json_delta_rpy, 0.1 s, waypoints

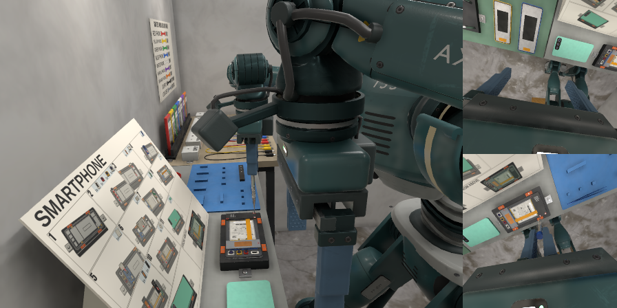R 327 -78 975, 0 0 -100, -18 -98 0, 13. L 301 315 1051, 0 0 -100, 0 -100 0, 110. Base. Camera 368 562 1248, 1 -94 -35, -100 1 -5

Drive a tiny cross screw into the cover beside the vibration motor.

{"right": {"position": {"x": 0.7, "y": 0.3, "z": -1.1}, "rotation": {"roll": 0.1, "pitch": 0.0, "yaw": 51.0}, "grip": 0.00}, "left": {"position": {"x": 0.2, "y": -0.7, "z": 0.4}}, "base": {"forward": 0.3, "left": -0.3, "turn_left": 0.0}}
